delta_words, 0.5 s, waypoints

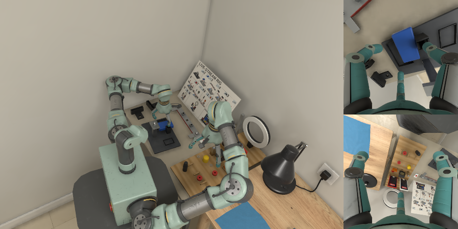R 220 966 701, 0 100 0, -36 0 93, 142, tips 0 -82 147, 71 41 147, -71 41 147. L 24 1250 1133, 3 100 9, 48 6 -87, 94, tips 0 60 147, 45 -26 147, -46 -26 147. Base. Camera 1340, 4 73 68, 100 -6 0

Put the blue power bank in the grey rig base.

R right 0t500500500 L up 31 away 1 close 4t500493500i500500500m500500500 B500500500
